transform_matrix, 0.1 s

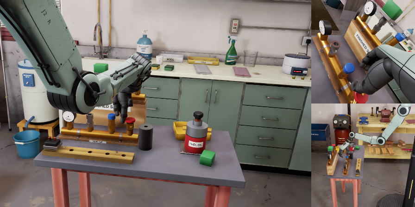R 686 103 105, -1 0 -100, 68 74 -1, 52, tips 30 18 149, 30 89 150, 8 90 150, -13 49 80. Base. Camera -210 -403 530, 87 35 -34, 39 -92 5
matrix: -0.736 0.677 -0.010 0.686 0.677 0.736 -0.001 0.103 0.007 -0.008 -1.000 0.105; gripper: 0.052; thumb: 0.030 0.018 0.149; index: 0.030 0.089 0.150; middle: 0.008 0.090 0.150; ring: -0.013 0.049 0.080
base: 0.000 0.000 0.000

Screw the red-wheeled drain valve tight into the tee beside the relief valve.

matrix: -0.742 0.671 -0.002 0.708 0.671 0.742 0.002 0.088 0.002 0.000 -1.000 0.106; gripper: 0.044; thumb: 0.021 0.027 0.148; index: 0.030 0.090 0.150
